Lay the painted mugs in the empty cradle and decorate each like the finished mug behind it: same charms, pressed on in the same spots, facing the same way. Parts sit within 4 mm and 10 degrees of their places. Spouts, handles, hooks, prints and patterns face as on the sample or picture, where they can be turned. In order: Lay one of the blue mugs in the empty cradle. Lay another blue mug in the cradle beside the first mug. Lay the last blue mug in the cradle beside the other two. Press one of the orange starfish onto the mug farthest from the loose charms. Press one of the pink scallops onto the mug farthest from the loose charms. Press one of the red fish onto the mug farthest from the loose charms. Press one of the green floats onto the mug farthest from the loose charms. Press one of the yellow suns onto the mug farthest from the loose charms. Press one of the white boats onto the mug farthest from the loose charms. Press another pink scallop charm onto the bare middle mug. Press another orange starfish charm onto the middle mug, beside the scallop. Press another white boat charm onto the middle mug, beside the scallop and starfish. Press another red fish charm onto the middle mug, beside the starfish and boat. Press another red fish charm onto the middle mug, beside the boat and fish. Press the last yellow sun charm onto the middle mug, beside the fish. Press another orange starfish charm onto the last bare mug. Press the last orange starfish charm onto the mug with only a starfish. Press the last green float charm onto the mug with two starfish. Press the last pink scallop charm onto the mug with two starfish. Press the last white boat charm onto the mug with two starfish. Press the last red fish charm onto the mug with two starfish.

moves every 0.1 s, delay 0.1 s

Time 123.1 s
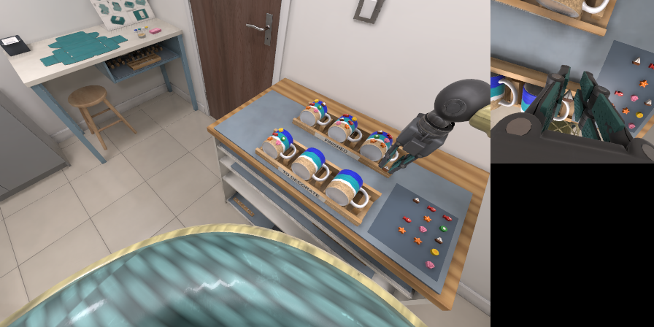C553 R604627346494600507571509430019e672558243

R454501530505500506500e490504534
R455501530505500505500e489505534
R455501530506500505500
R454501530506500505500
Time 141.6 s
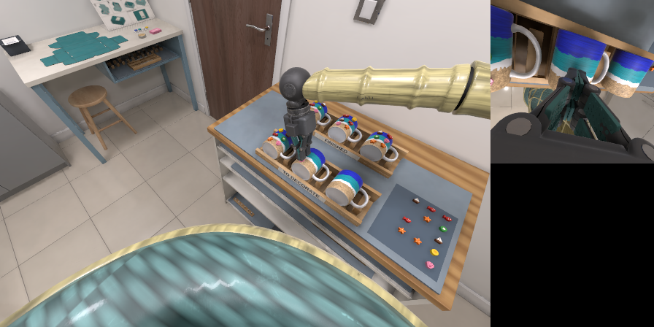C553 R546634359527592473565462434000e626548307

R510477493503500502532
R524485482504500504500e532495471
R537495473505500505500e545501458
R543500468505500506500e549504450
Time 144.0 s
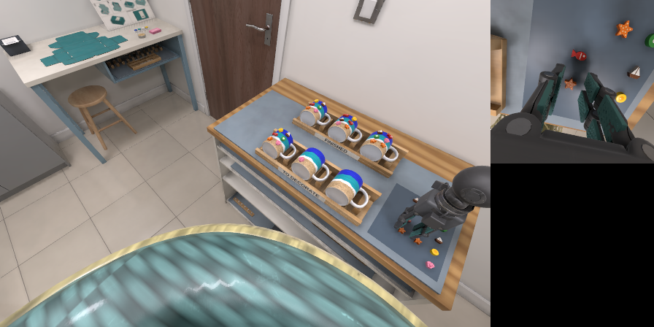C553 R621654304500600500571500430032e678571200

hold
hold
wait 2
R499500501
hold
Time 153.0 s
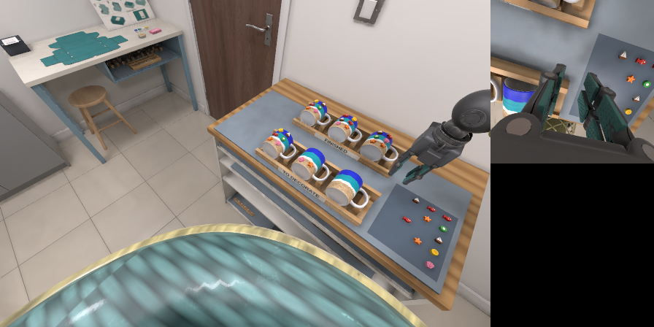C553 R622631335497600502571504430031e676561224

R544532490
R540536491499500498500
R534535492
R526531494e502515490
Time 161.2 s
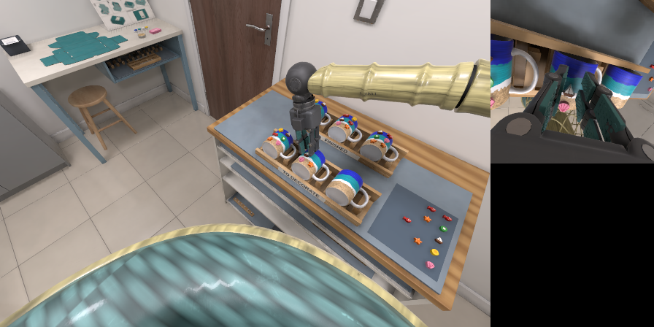C553 R552633365527592473567461436024e627549307

hold
R500500500501500500476
hold
R499499500500500500500
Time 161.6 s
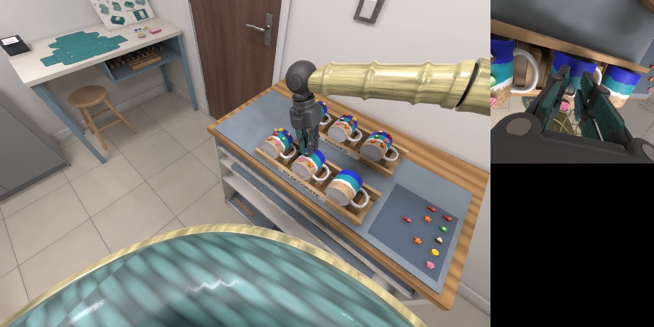C553 R552633365527592474567462436000e627549307

hold
R500500500
R501503499
R502507498
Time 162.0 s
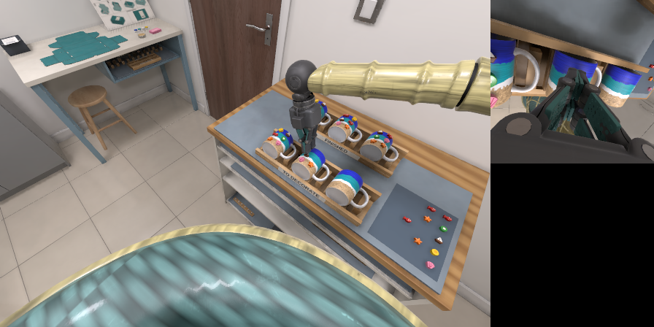C553 R552634365527592473567462436000e627549307

R502508498
R502506498
hold
hold
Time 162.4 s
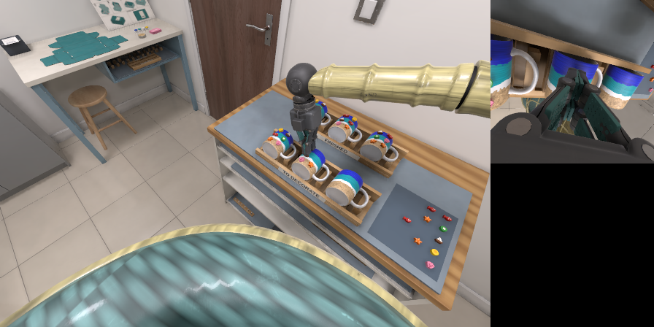C553 R552635365527592473567462436000e628550307

R499498500
R498490502
R503480499501500501500
R511477494503500502534
R526485484504500504500
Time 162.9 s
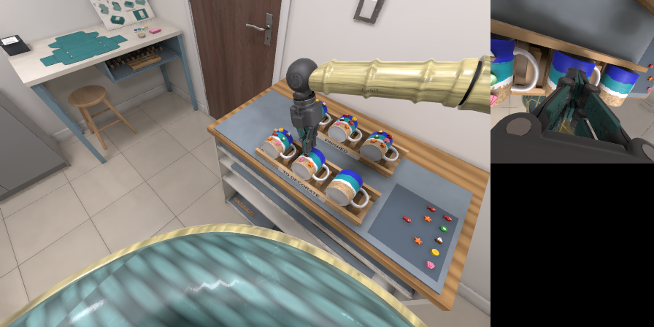C553 R553629365526593474567463436000e630546303

R538495475505500505500
R544500471505500506500e549504450
R545500470505500506500e547508447
R544500470505501505500e544507444
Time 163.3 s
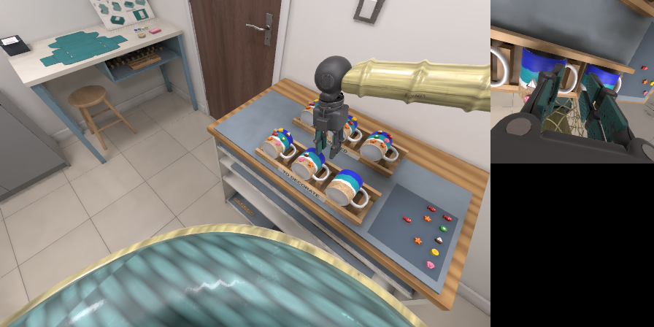C553 R569627354519596481570473433034e649547283

R544500470505501505500e540507442
R544500470505500505500e537510440
R544500470505500505500
R544500471505500505500
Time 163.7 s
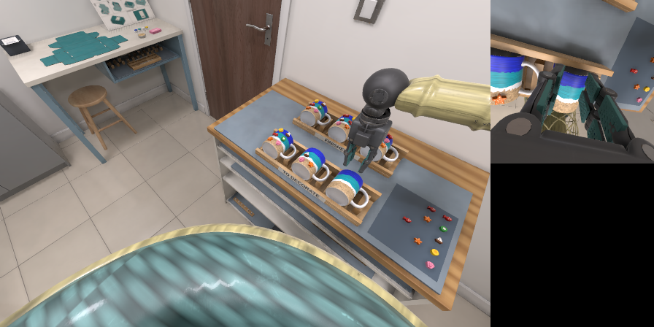C553 R588627342511599490571485431034e665551257

R544501471505500505500
R543505471505500505500
R542511472504501505500e517521439
R540519474503501503500
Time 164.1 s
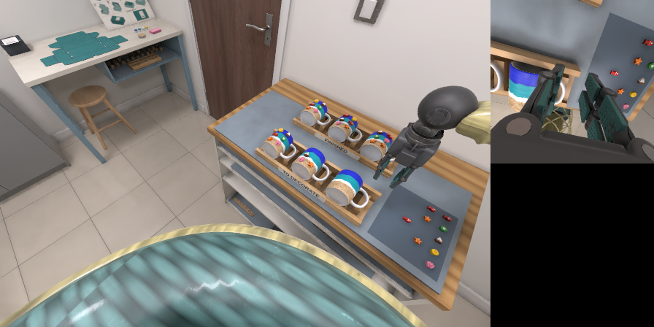C553 R607629329503600498571496430034e675557229

R538526475502500502500
R534532477
R530536480
R525535484
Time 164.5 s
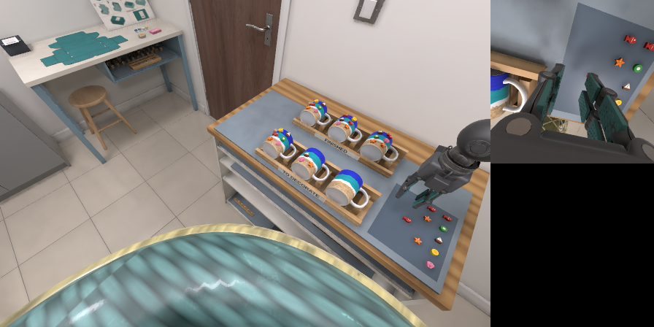C553 R623641319500600500571500430034e678565211

R519531488
R510522493e501512491
R503515497
hold
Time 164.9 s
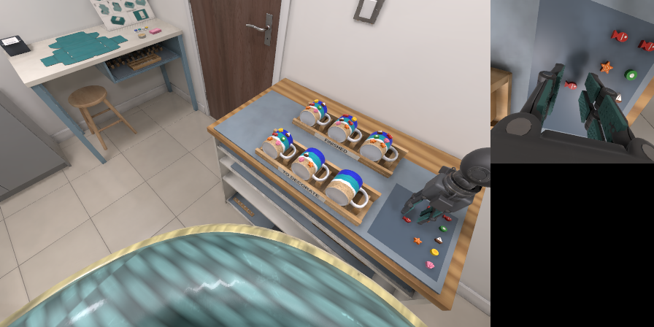C553 R630653314500600500571500430034e678570206

R499501501
hold
R499500500
hold
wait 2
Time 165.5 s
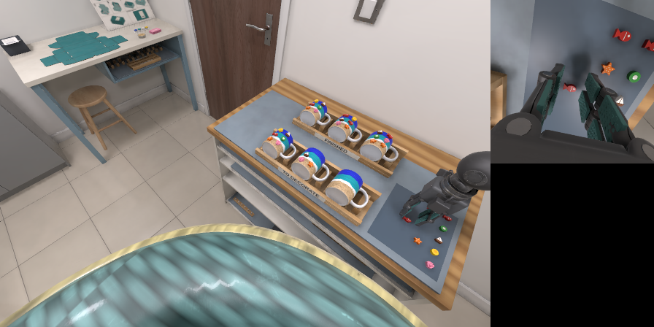C553 R630654314500600500571500430034e678570206

hold
R499500501
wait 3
R500504499
R500509499
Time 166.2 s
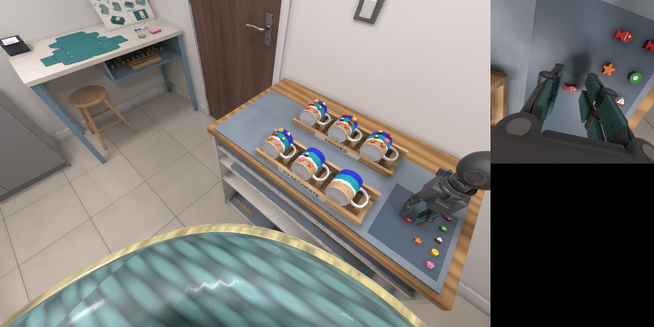C553 R630654314500600500571500430034e678570206

R500511500
R500510500
R500506500
hold
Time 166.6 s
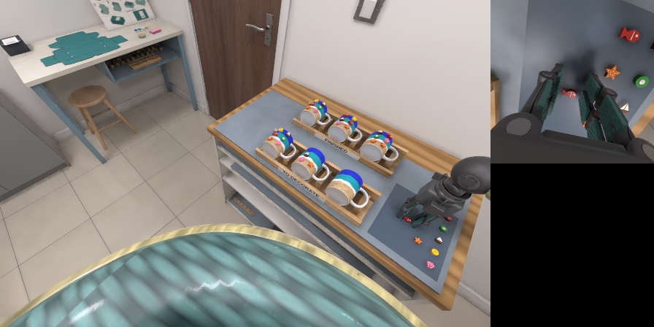C553 R630658314500600500571500430034e678571207

R500502500501500500466
hold
hold
hold
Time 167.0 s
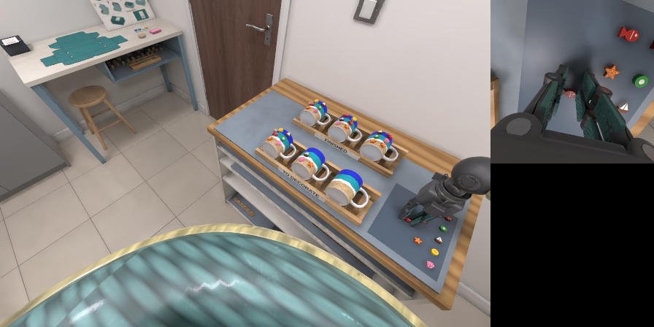C553 R630658314500600500571500430021e678571207

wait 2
R499499500
R499494500
R497484502
R492474505
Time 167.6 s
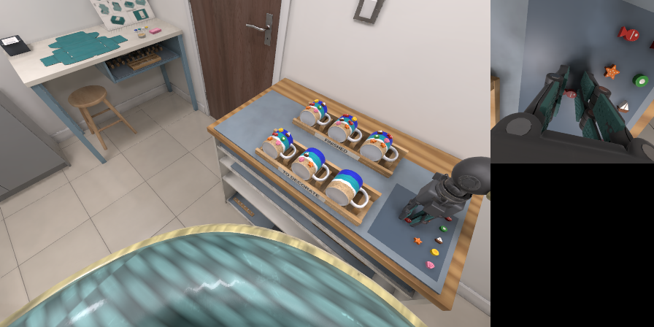C553 R630657314500600500571500430021e678570206

R484466509
R477461514499500500500e499486519
R472460517500500501500
R468463519501500502500
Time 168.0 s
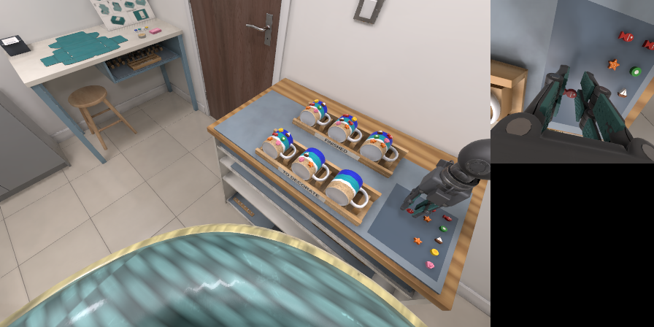C553 R623642319500600500571500430021e678564213

R464468521502500503500
R460475524504500504500
R457483527506500506500e496496529
R455492527508500508500e496503527
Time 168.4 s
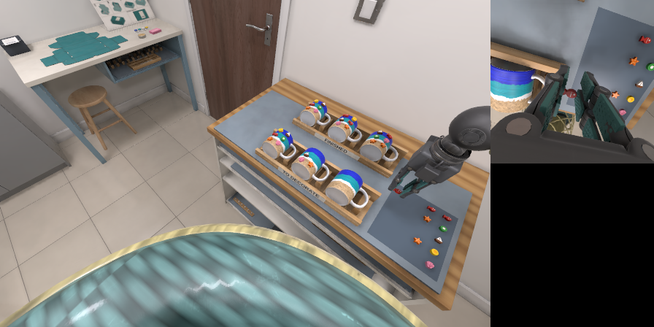C553 R607629328496600505571506430021e676559226

R454498527509500509500e496505526
R454500528509500510500e496508526
R454501529509499510500e496509526
R454502528510499510500e494511527
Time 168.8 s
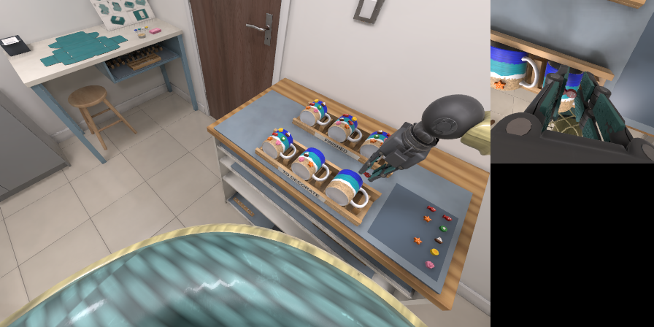C553 R587628340483597516569523432021e673561239

R454502528510500509500e494510527
R455503527509500509500e494513527
R462506524508500508500
R473512518505500505500
